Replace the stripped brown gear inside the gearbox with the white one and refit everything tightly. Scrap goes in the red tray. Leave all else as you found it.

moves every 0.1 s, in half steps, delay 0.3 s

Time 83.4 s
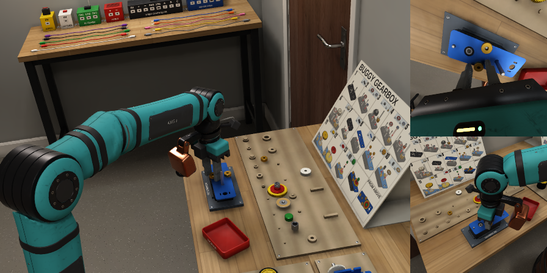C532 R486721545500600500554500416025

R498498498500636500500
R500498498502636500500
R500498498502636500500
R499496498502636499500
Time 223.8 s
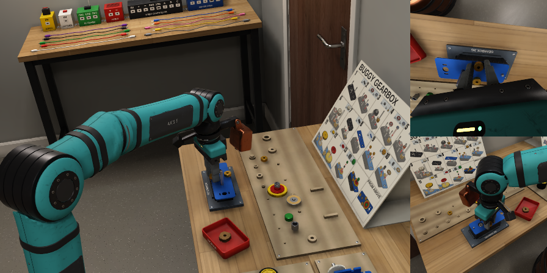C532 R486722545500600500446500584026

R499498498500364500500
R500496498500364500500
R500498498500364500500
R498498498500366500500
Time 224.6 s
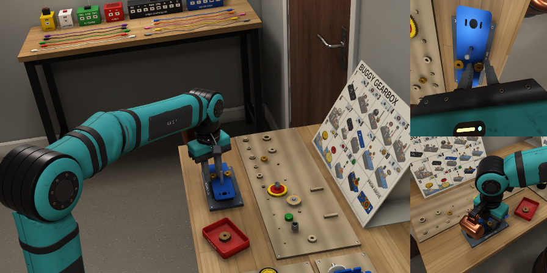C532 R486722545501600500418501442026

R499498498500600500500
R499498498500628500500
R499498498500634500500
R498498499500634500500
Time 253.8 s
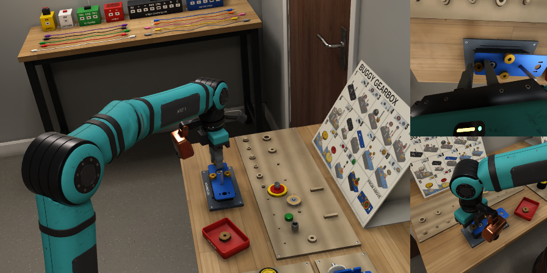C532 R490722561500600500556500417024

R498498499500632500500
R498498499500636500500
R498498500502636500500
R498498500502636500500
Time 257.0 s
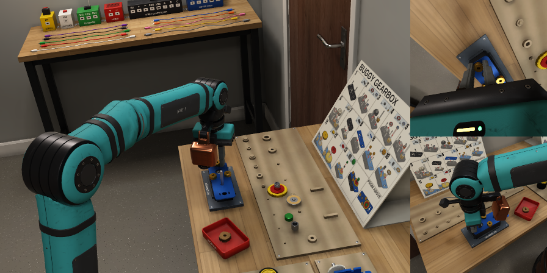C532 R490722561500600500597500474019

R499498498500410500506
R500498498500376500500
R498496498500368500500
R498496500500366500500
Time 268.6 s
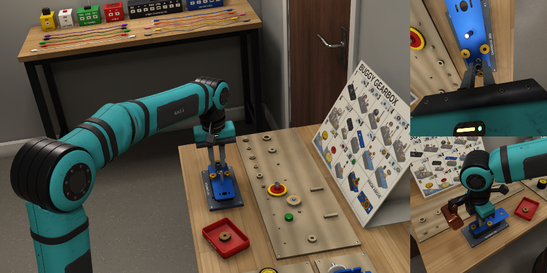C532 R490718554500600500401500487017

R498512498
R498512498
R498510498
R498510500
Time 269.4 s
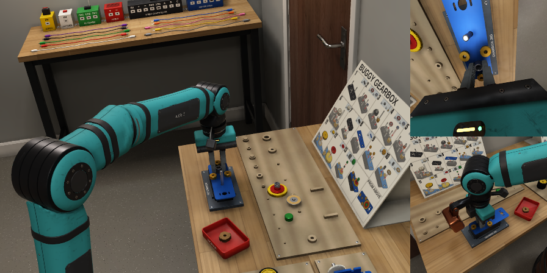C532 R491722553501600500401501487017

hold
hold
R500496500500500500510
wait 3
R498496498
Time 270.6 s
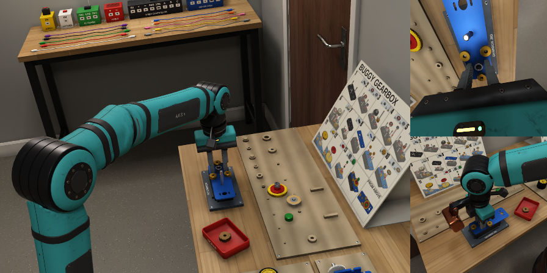C532 R491721553500600500401500487027

R574452455
R592488444
R605514437
R612532434
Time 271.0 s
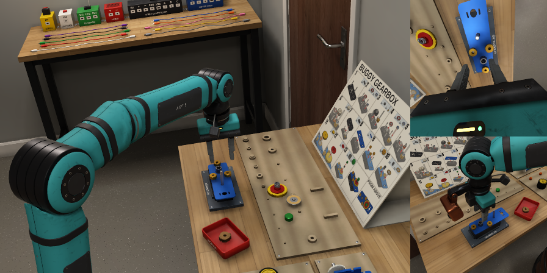C532 R497709550500600500401500487052

R612538434
R612542434500498500500
R610542434
R603544437
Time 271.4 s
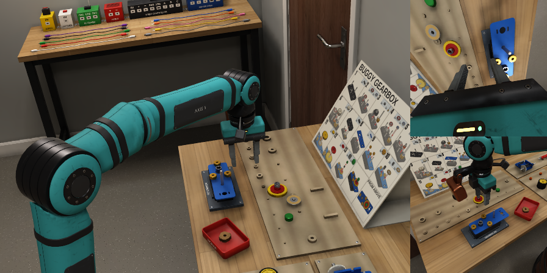C532 R515711540500600500401500487052

R591544444
R564542460498500498500
R538538475
R516526488
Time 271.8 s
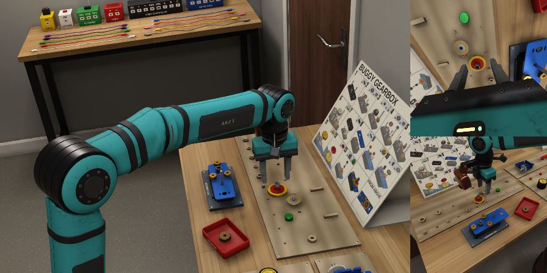C532 R531718530499600501401499486052

hold
hold
hold
R498508500
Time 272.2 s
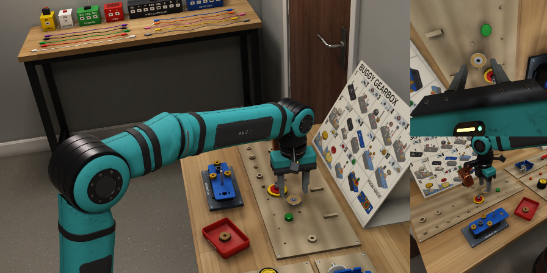C532 R540725525500600500401500486052

R496520499
R496530499
R496532499
R498522498
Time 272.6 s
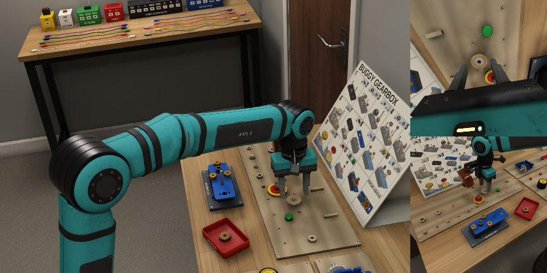C532 R541726525500600500401500486052

hold
hold
hold
R496496499500500500460
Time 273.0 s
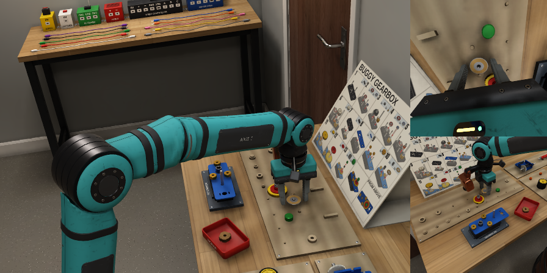C532 R541732525500600500401500486052

R496494499500500500460
R498480500500500500460
R496464499500500500490
R483442504500500500490
R465428507500500500490
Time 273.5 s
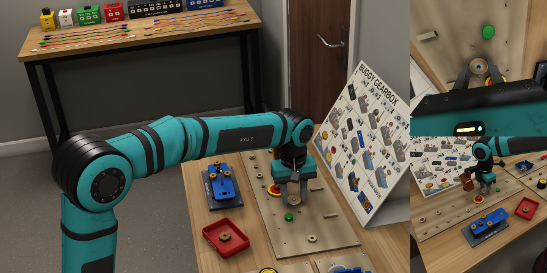C532 R540731524500600500401500486039

R433426517
R406434523
R385442528
R377446531
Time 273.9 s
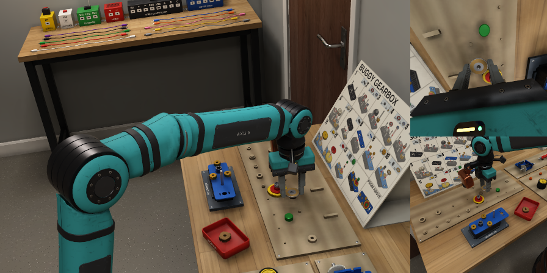C532 R537722525500600500401500486039

R375450531
R376456531
R381466530
R391476527
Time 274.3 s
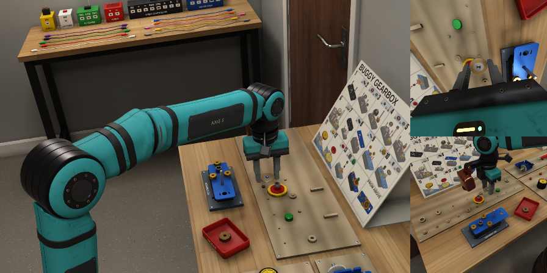C532 R518712531500600499401500486039

R414488522502502500500
R437494515
R464498509
R481498504
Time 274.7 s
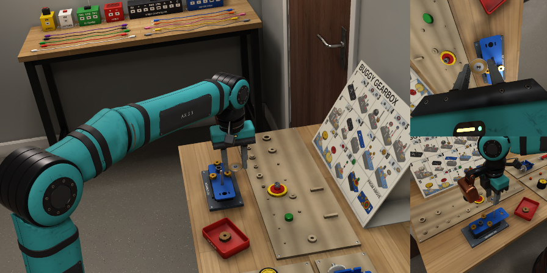C532 R499707536500600499401500486039

hold
R498498498
hold
hold
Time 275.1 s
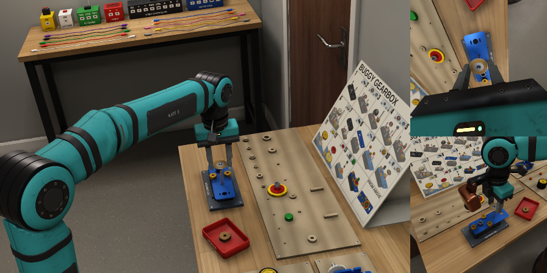C532 R492707537500600500401500487039

hold
R500502498
R500506498
R500510498
R498510500
R498510500
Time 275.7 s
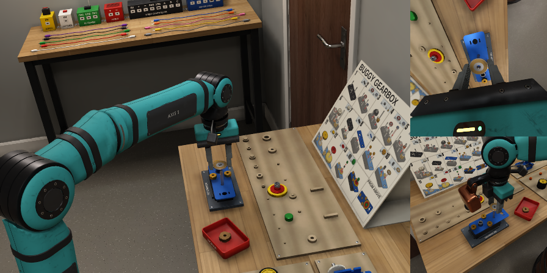C532 R493707537500600500401500487039

R498510500
R498512498
R498512498
R498512498
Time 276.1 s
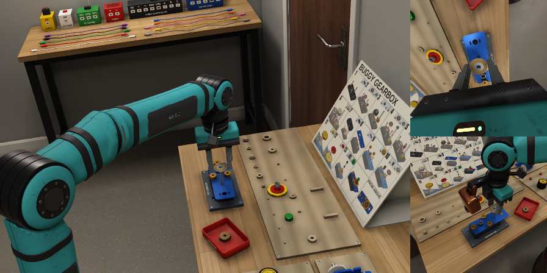C532 R493710537500600500401500487039

R500510498
R500510500
R498512500
R498512498
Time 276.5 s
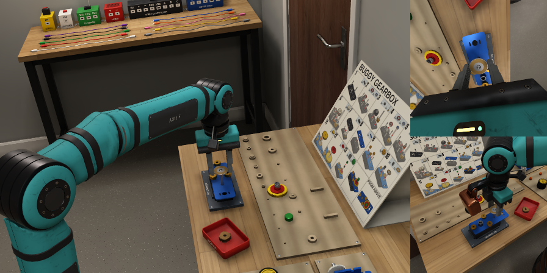C532 R493712537500600500401500487039

R498512498
R498510498
R498510500
R498510500
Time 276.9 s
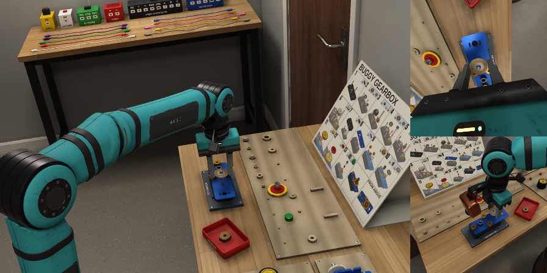C532 R493715537500600500401500487039

R498512498
R498512498
R498512498
R498510498
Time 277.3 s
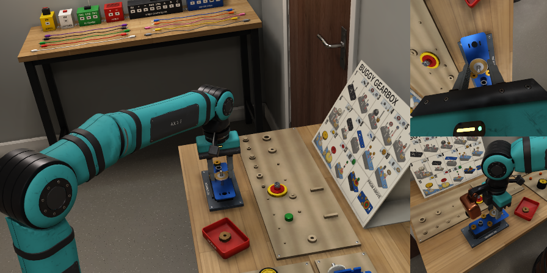C532 R493717537500600500401500487039

R498510498
R498512498
R498512500
R498512500
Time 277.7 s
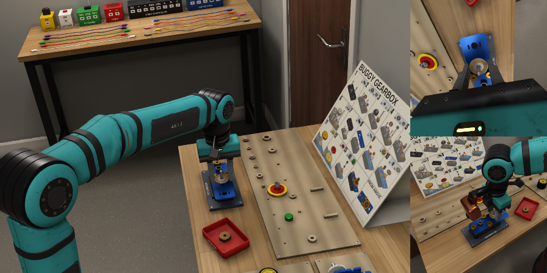C532 R493719537500600500401500487039

R498510500
R498510498
R498498498
hold
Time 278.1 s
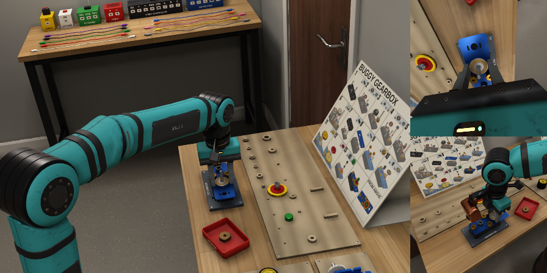C532 R493721537500600500401500487039

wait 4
R498498498500500500511
hold
hold
hold
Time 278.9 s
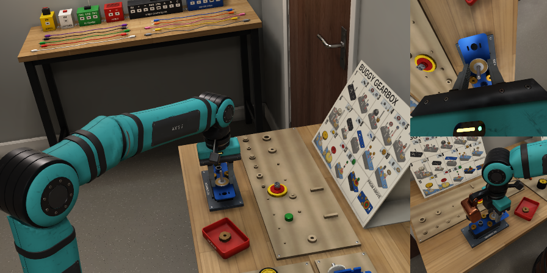C532 R493721537500600500401500487039

R500494500
R500482500
R500466500
R500442498
R506426499
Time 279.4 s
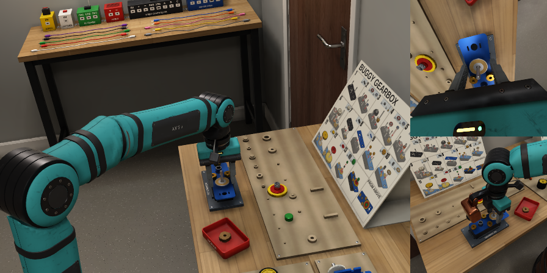C532 R493721537500600500401500487050

R529432498
R555450499500498500518
R587482501
R607506502
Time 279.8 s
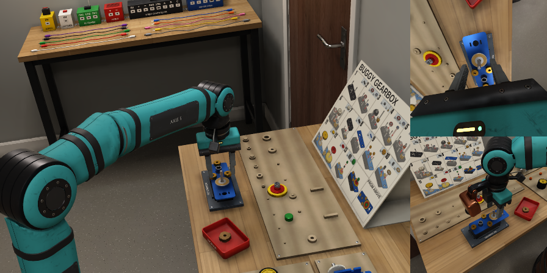C532 R493712537500600500401500487050

R615534500
R613548500
R601556500
R589552500
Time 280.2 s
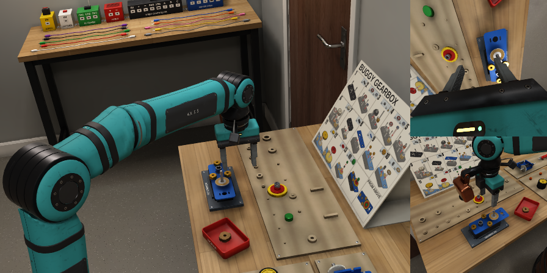C532 R511710538500600500401500486068

R569540499
R547528498
R526514500
hold
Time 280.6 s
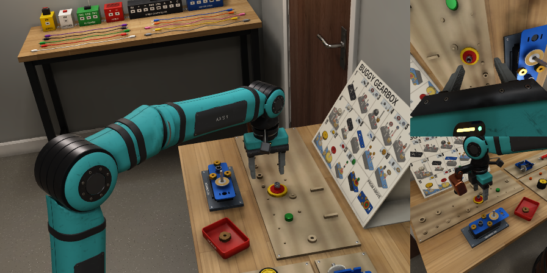C532 R527719538500600500401500486068

hold
R498498498
hold
hold
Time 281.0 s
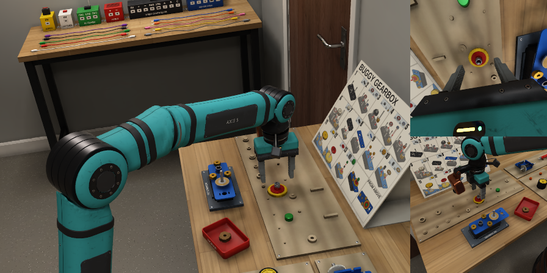C532 R531721538500600500401500486068

R496508499
R496520499
R496538499
R498548500
R498548500
R498538500
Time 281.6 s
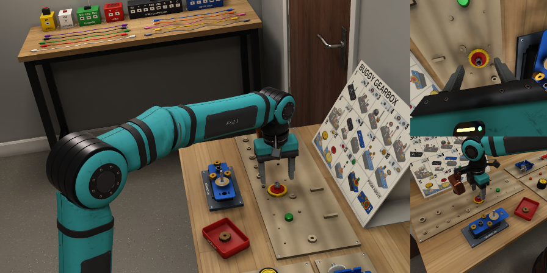C532 R531723538500600500401500486068

R496522497
R496508497
hold
hold
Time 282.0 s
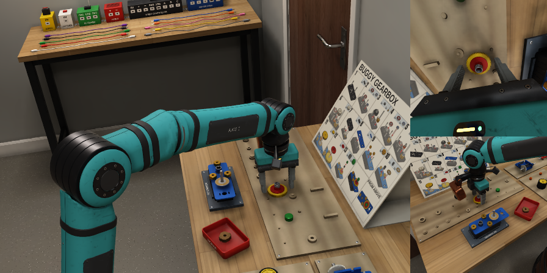C532 R531732538500600500401500486068

R498496500500500500460
R498498500500500500460
R498498500500500500460
R498498500500500500490
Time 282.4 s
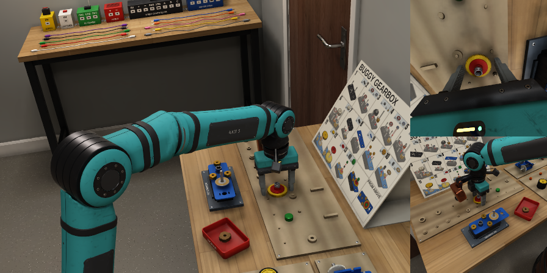C532 R531733538500600500401500486068

R498490500500500500490
R494476499500500500490
R480452499
R456430498
R430416496
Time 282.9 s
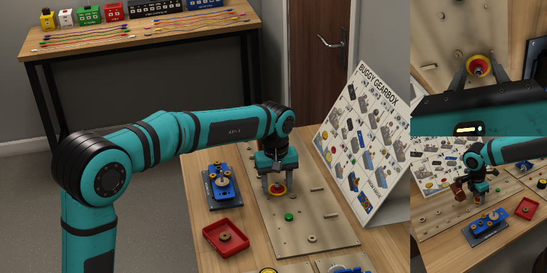C532 R531732538500600500401500486054

R412410496
R400416496
R391426499
R389444499
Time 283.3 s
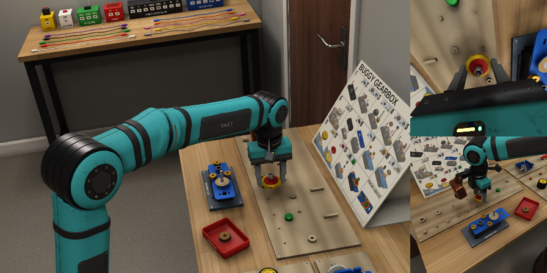C532 R523721538500600500401500486054

R393464497
R408480497
R428490498
R452496497
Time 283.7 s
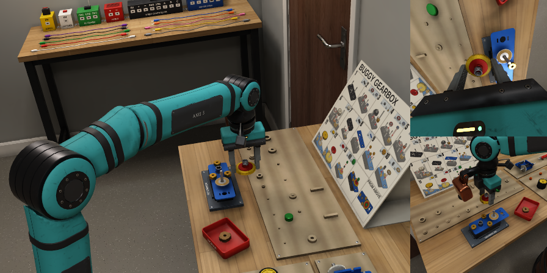C532 R507710538500600500401500486054

R474498498
hold
hold
hold
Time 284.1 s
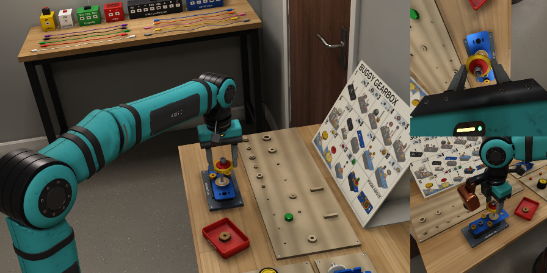C532 R494708538500600500401500486054

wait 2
R498502500500502500500
R498504500
R498508500
R498510498
R498512498
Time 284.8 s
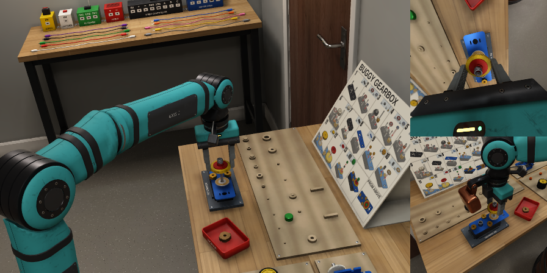C532 R493708537500600500401500486054

R498510498
R498510498
R498510498
R498510500
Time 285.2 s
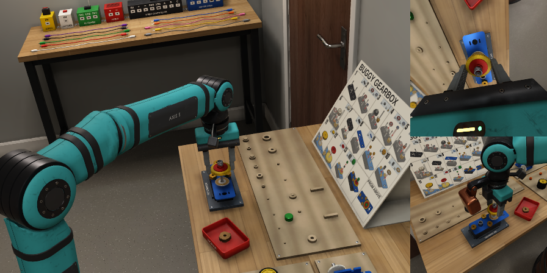C532 R493710537500600500401500487054

R498510500
R498512500
R498512498
R498512498
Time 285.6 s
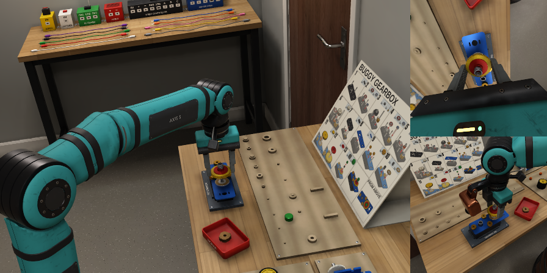C532 R492713538500600500401500487054

R498510498
R498510498
R498510498
R498510500
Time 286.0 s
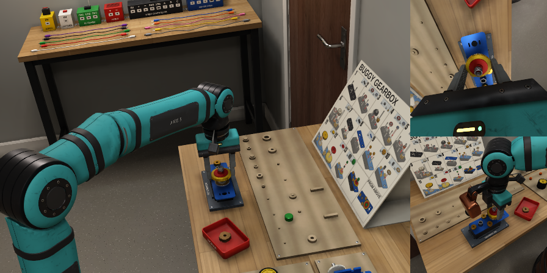C532 R492715537500600500401500487054

R498510500
R498510500
R498512498
R498512498
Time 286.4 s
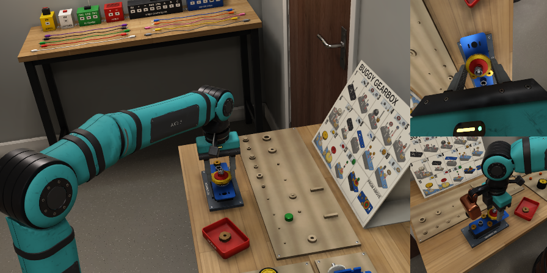C532 R492717537500600500401500487054

R498512498
R498510498
R498498498
hold
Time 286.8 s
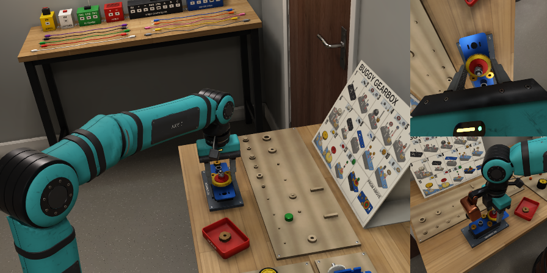C532 R493720537500600500401500487054

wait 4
R498498500500500500512
hold
hold
hold
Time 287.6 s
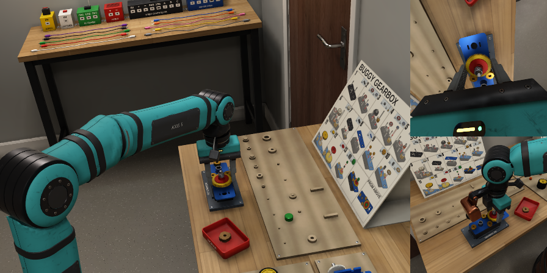C532 R493720537500600500401500487054

R498492498
R498478498
R500460498
R505442495
R514434488
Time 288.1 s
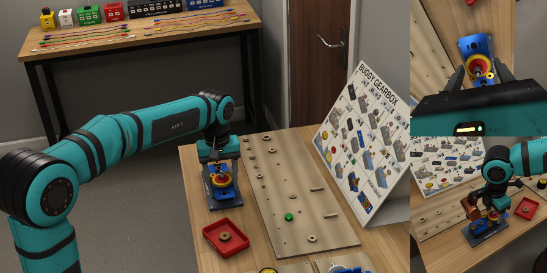C532 R492719538500600500401500487066

R536444472
R560466457500500500470
R582496442
R595520434
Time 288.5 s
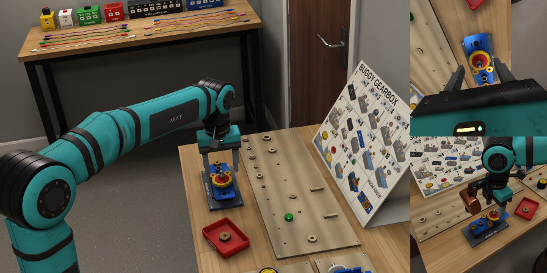C532 R495709536500600500401500487066

R600538430498498500500
R598548430
R596554432
R592556434
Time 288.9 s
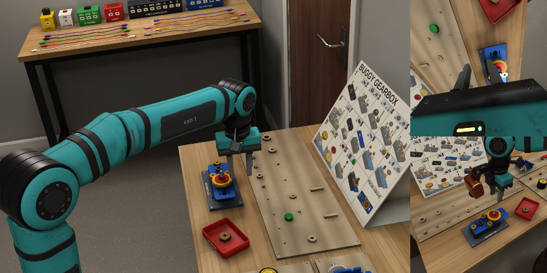C532 R510711526499600500401499487036

R585552439
R572544448
R554534459
R538522471
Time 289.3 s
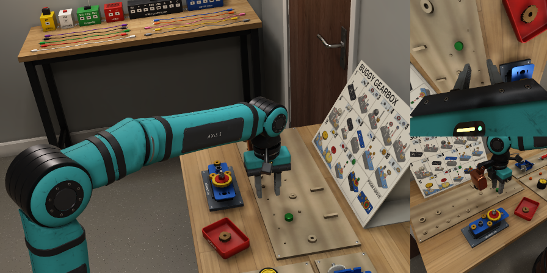C532 R527720514499600500401499486036

R520510485
R507502493500500498500
hold
hold
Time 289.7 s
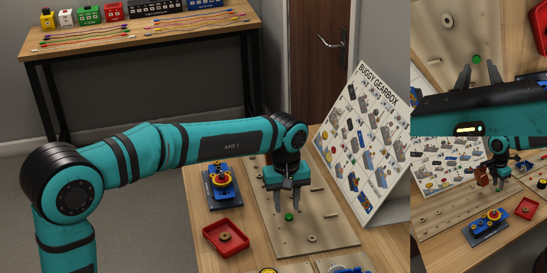C532 R534725509499600500401499486036

hold
R498510500
R498524498
R498534498
